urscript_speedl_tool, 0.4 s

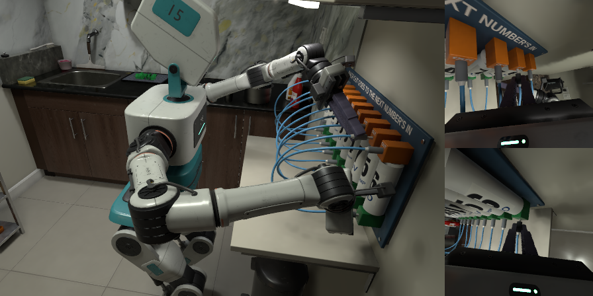R 329 461 523, 50 69 53, -11 65 -75, 13. L 334 277 600, 33 54 -78, -9 -80 -60, 13. Base. Camera 582, 2 48 88, 100 -4 0

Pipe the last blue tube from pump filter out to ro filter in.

speedl(in_tool([0.000, 0.000, 0.000, 0.00, 0.00, 0.00]), a=5) # right
rq_move(255) # right
speedl(in_tool([0.013, -0.001, 0.006, 0.00, 0.00, 0.00]), a=5) # left
rq_move(255) # left
set_base([0.000, 0.000, 0.000])
